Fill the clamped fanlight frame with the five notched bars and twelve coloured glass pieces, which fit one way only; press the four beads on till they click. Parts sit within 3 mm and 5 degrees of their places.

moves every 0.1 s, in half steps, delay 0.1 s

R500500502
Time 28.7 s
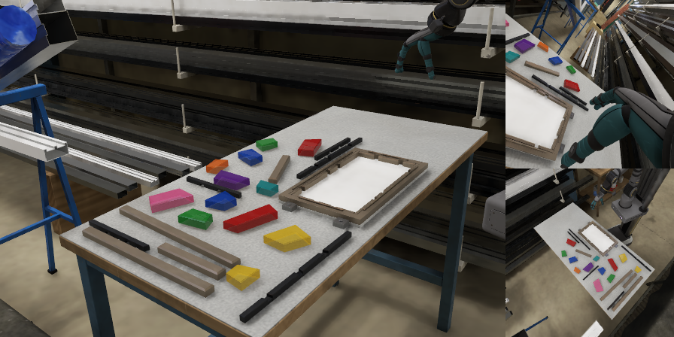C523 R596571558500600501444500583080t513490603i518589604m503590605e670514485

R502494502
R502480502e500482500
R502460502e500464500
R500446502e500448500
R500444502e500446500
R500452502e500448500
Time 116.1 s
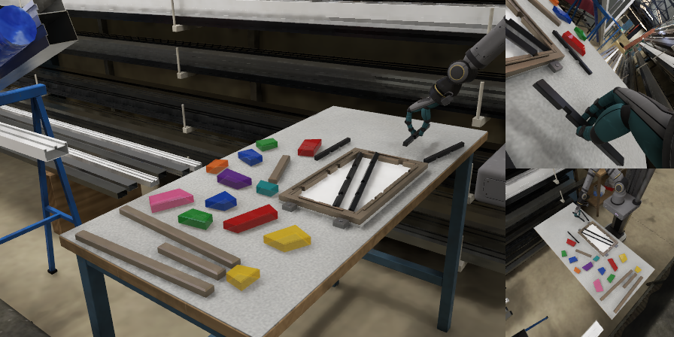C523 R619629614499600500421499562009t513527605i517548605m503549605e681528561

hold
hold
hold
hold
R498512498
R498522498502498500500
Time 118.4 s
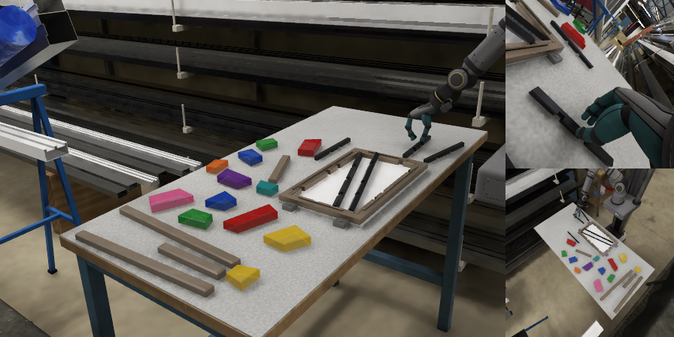C523 R619632615500600501422499563014t512524605i517551605m503552605e678528562

R436476427495490493500
R417490403494486491500
R401496388494486489500
R396498381494484489500
R397498379494484489500
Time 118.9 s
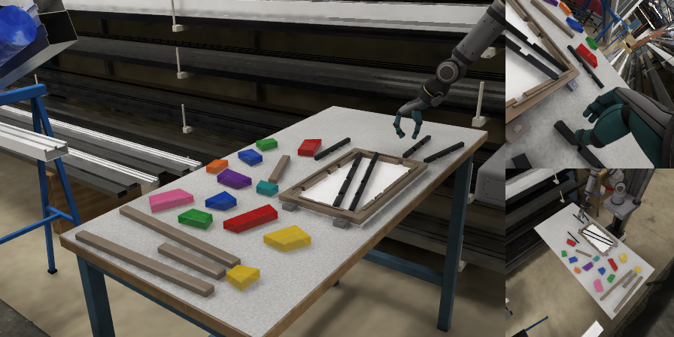C523 R606626599504600498418505557022t512522605i518557605m503557605e664518555

R397500379494484489500
R397500379494484489500
R395500378496484489500
R397498379496484489500
R400500383496484489500
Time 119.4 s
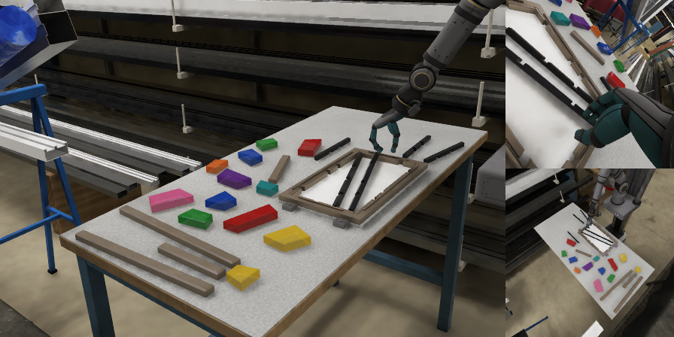C523 R584627573513599495413514547022t512522605i518557605m503557605e641513541

R413502398496486491500
R432508420497488493500
R459512449499492496500
R479516474
R493512493
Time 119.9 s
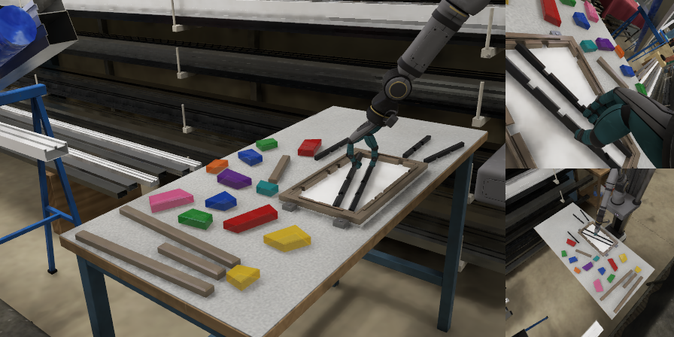C523 R567628552520598494410521538022t512522605i518557605m503557605e628516530

hold
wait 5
R502500502
hold
hold
R502508500
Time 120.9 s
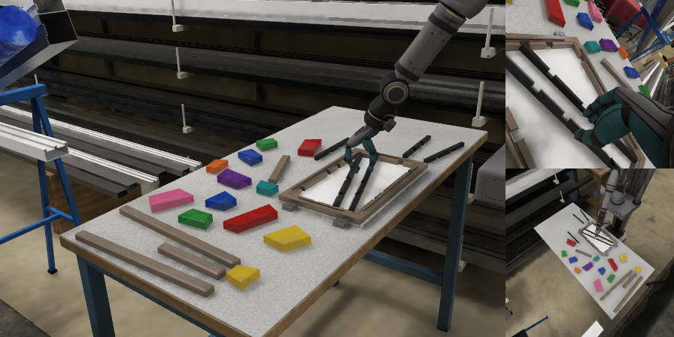C523 R566629551520598494410521537022t512522605i518557605m503557605e627517530

R504518501
R504526501
R504528501
R504524501
R504520501
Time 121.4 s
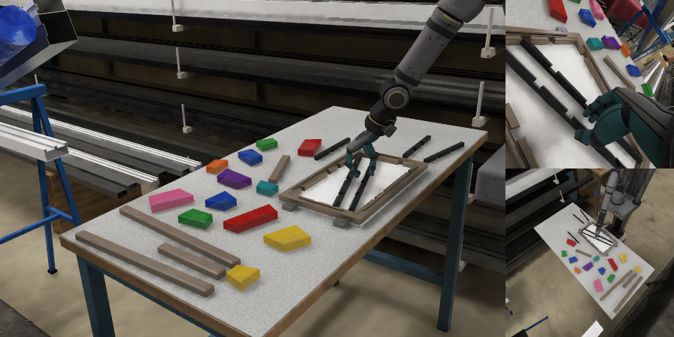C523 R566633551521598494410521537022t512522605i518557605m503557605e624518530

R504514501
R504510501
R502504500
R502502500
hold
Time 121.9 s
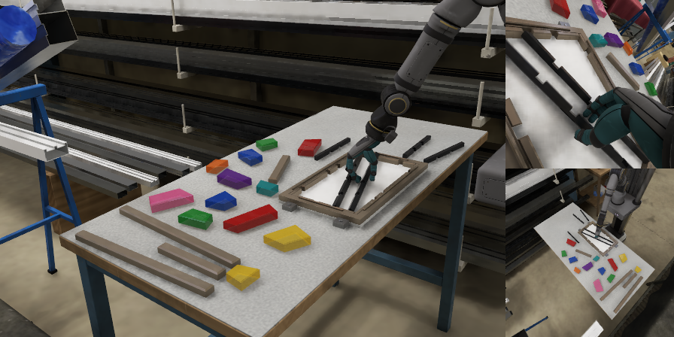C523 R567636551520598494410521537022t512522605i518557605m503557605e623520530

hold
Rt500506500i500495500m501496500
hold
Rt500506500i500495500m500496500
Ri500495500m500496500
Rt500501500i500499500m500500501
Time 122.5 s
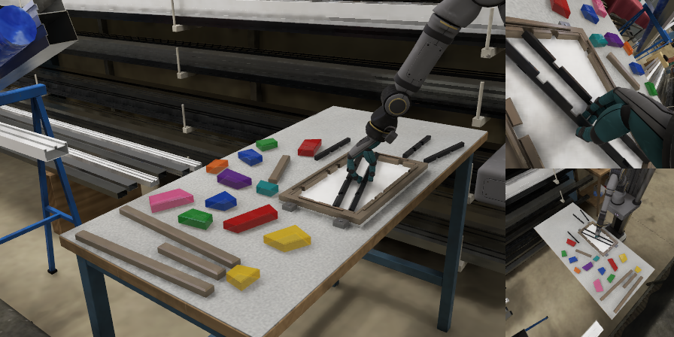C523 R567636551520598494410521537014t512526605i518552606m503553605e623520530

Rt501506498i500497499m500499500
Rt501512496i500494497m500498498
Rt502515495i500491497m500496498
hold
Rt501512496m500496498
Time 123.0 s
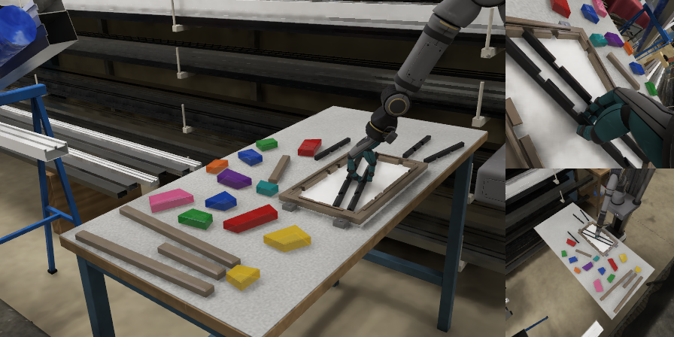C523 R567636551520598494410521537008t513530604i518551605m503552605e622520530

Ri499492497m500496498
hold
Rm500496499
hold
R500496500
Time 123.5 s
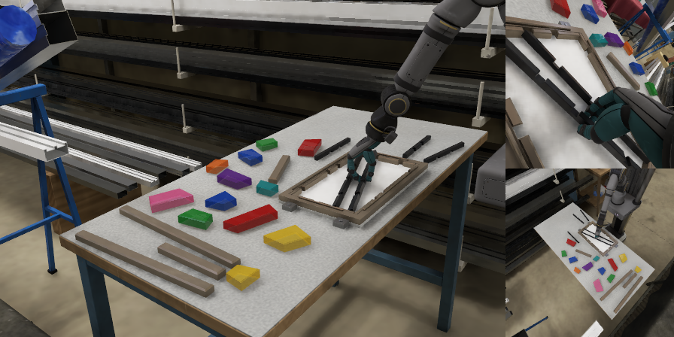C523 R567636551520598494410521537008t513530604i518550605m503551604e622520530

R500492500
R500486500
R502478502
R502472502
R502466502
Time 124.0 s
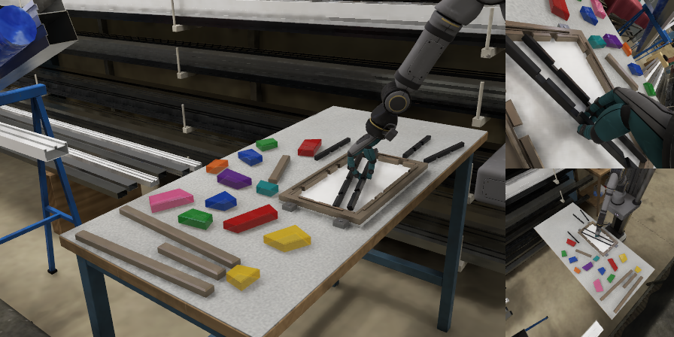C523 R567634551520598494410521538008t513530604i518550605m503551605e624519530

R500468502
R500472502
R500480500
hold
hold
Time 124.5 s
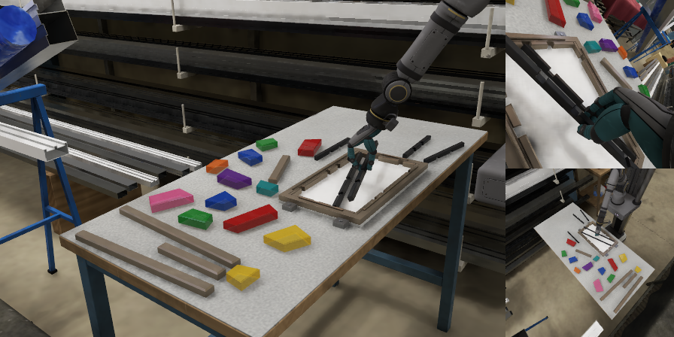C523 R567628551520598494410521537008t513530604i518550605m503551605e627516529

hold
R504496509
R510492520500502502500
R525492550501504504500
R542494579501508506500
R558498611502510509500
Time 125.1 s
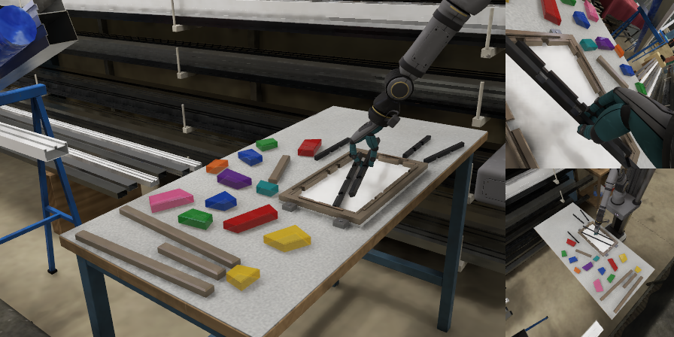C523 R570627558519598495410519539008t513530604i518550605m503551605e631515533

R569498629502512511500
R574498638504512511500
R577498641504514513500t500511497
R577498643506514513500
R577498643506514511500
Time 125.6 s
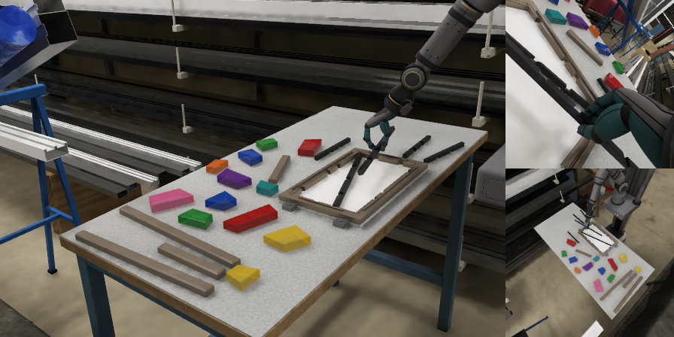C523 R584627583511599495413512547008t512530604i518550605m503551604e643517547

R577498643506514511500
R577500643504514511500
R577500643506514511500e604564562
R577500643506514511500e600574554
R575500640506514511500e589580545
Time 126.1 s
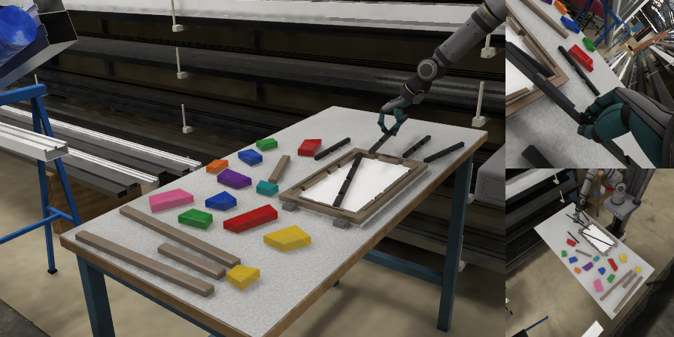C523 R601627617502600499418502557008t512530604i517550604m503551605e668530565

R572504634506512511500e572584538
R562514614506510509500
R550524589505508507500
R530528555503506505500
R515524529
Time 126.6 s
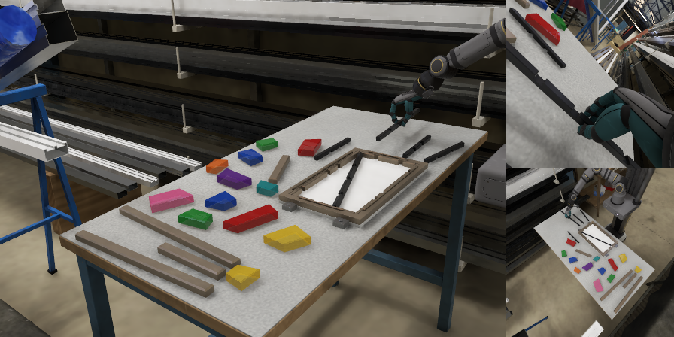C523 R613630640496600502422495562008t512530604i517550604m503551605e678543571

R504514511
hold
hold
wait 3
R498498498
R496498497
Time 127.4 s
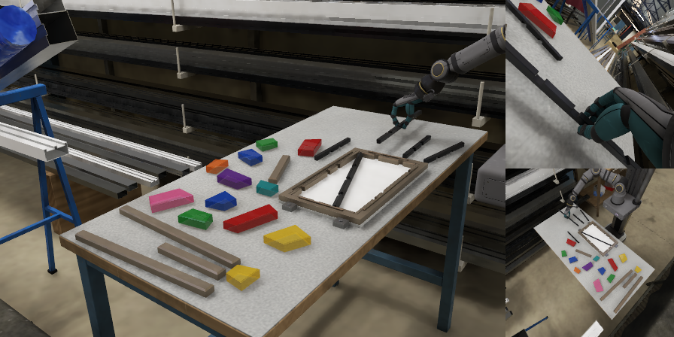C523 R614633642495600503423494563008t512530604i517550604m503551605e679548572

hold
hold
hold
R502510500
R504520503
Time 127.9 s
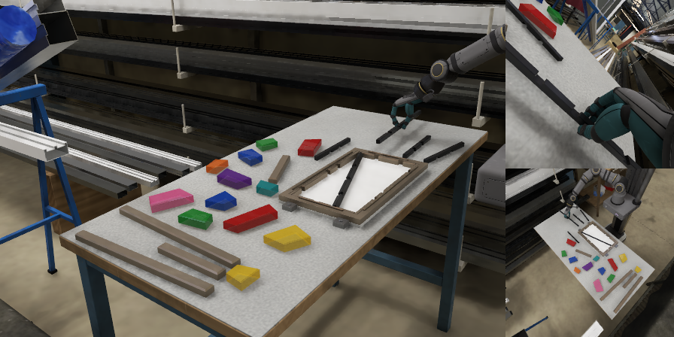C523 R614633642495600503423494563008t512530604i517550604m503551605e679548572

R504528503
R502526502
R500520500
R500514500
R500508500
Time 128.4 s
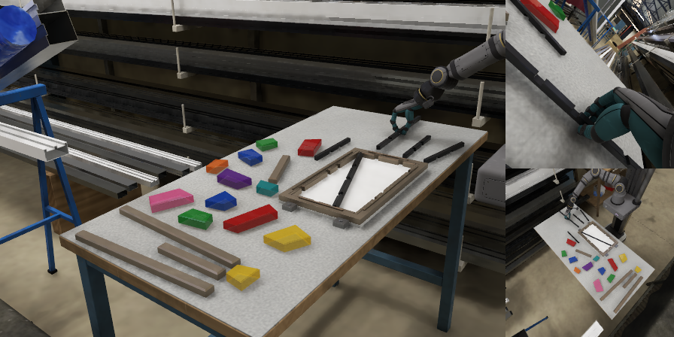C523 R615638642495600503423494563008t512530604i517550604m503551605e679552573

hold
R500502500
hold
Rt501511496i500494499m501496498
hold
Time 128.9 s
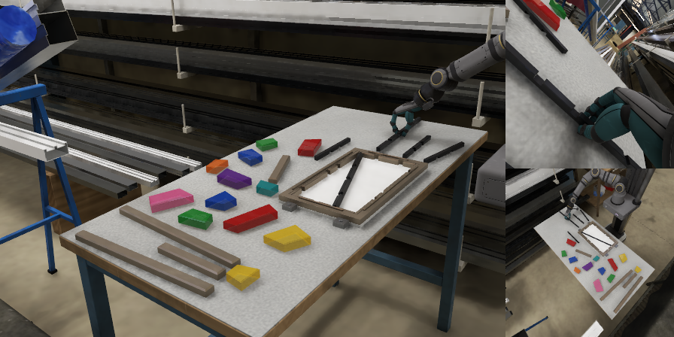C523 R615639642495600503423494563008t512530604i518550604m503551605e679552574

Rt501513495i500493498m500495498
Rt501510497i499494498m500496499
R500500500t500503499i500498499m500499499
R500498500t500499500i500501500m500501500
R500486500t500499500i500502500
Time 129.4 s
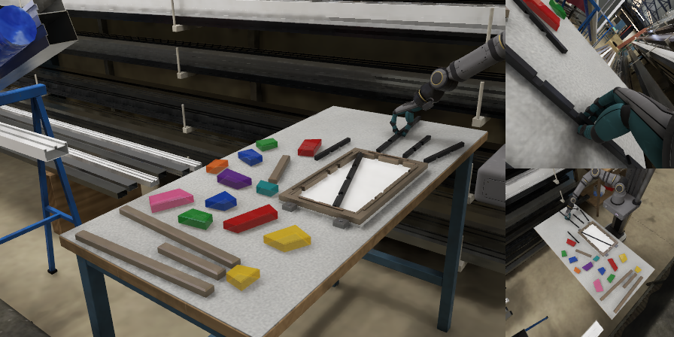C523 R615639642495600503423494563009t512529604i518551605m504552605e679552574

R500468500t500498500i500502500m500502500
R498448498t500498500i500502500m500503500
R494438491500498500500t500493500i500505500m500506500
R479450470500496498500t501493500i500506500
R461466446498494498500
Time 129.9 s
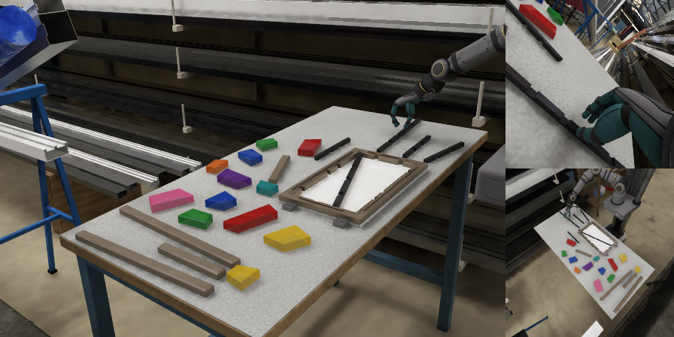C523 R614630641495600503422494562021t512523604i518556605m504557605e679545571

R439484413497490495500
R423494390495488495500
R412498373495486493500
R409500367495486493500
R408498364497486493500
